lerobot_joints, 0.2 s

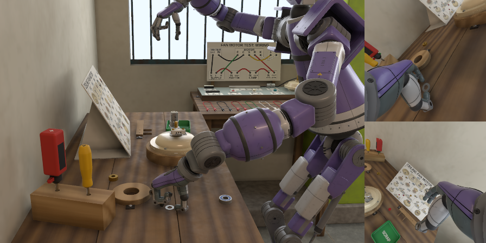R joints 119 59 -66 105 -99 85 -150, 521 -232 393, 0 0 -100, 97 26 0, 62, tips 15 8 125, 24 86 126, 6 85 125, -10 40 66. L joints 61 58 -50 59 103 -42 -53, 542 424 -3, 3 -2 -100, -87 50 -3, 17, tips 17 -24 107, 17 -69 108, 6 -43 70, -10 -41 62. Torso joints 457. Base. Camera 575 1310 509, -7 -95 -29, -100 7 1
{"right_j1.pos": 118.6, "right_j2.pos": 59.5, "right_j3.pos": -66.3, "right_j4.pos": 105.3, "right_j5.pos": -98.6, "right_j6.pos": 84.9, "right_j7.pos": -149.7, "right_grip.pos": 65, "right_thumb_x.pos": 15.0, "right_thumb_y.pos": 8.3, "right_thumb_z.pos": 124.5, "right_index_x.pos": 24.0, "right_index_y.pos": 85.7, "right_index_z.pos": 125.8, "right_middle_x.pos": 6.4, "right_middle_y.pos": 84.9, "right_middle_z.pos": 124.8, "right_ring_x.pos": -10.0, "right_ring_y.pos": 40.4, "right_ring_z.pos": 65.7, "left_j1.pos": 60.9, "left_j2.pos": 57.5, "left_j3.pos": -50.3, "left_j4.pos": 59.5, "left_j5.pos": 102.9, "left_j6.pos": -42.5, "left_j7.pos": -52.5, "left_grip.pos": 18, "left_thumb_x.pos": 16.6, "left_thumb_y.pos": -23.9, "left_thumb_z.pos": 106.7, "left_index_x.pos": 16.9, "left_index_y.pos": -69.2, "left_index_z.pos": 108.4, "left_middle_x.pos": 6.3, "left_middle_y.pos": -43.3, "left_middle_z.pos": 69.5, "left_ring_x.pos": -9.9, "left_ring_y.pos": -41.0, "left_ring_z.pos": 62.1, "t1.pos": 457.4, "forward.pos": 0.0, "left.pos": 0.0, "turn_left.pos": 0.0}

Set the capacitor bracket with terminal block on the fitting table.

{"right_j1.pos": 118.6, "right_j2.pos": 59.5, "right_j3.pos": -66.3, "right_j4.pos": 105.3, "right_j5.pos": -98.6, "right_j6.pos": 84.9, "right_j7.pos": -149.7, "right_grip.pos": 65, "right_thumb_x.pos": 15.0, "right_thumb_y.pos": 8.4, "right_thumb_z.pos": 124.6, "right_index_x.pos": 24.1, "right_index_y.pos": 85.9, "right_index_z.pos": 124.9, "right_middle_x.pos": 6.4, "right_middle_y.pos": 85.1, "right_middle_z.pos": 124.9, "right_ring_x.pos": -10.0, "right_ring_y.pos": 40.6, "right_ring_z.pos": 64.9, "left_j1.pos": 60.9, "left_j2.pos": 57.5, "left_j3.pos": -50.3, "left_j4.pos": 59.5, "left_j5.pos": 102.9, "left_j6.pos": -42.5, "left_j7.pos": -52.5, "left_grip.pos": 18, "left_thumb_x.pos": 16.5, "left_thumb_y.pos": -23.7, "left_thumb_z.pos": 106.7, "left_index_x.pos": 17.1, "left_index_y.pos": -69.4, "left_index_z.pos": 107.4, "left_middle_x.pos": 6.3, "left_middle_y.pos": -43.6, "left_middle_z.pos": 73.3, "left_ring_x.pos": -9.9, "left_ring_y.pos": -40.0, "left_ring_z.pos": 66.1, "t1.pos": 457.4, "forward.pos": 0.0, "left.pos": 0.1, "turn_left.pos": 0.0}
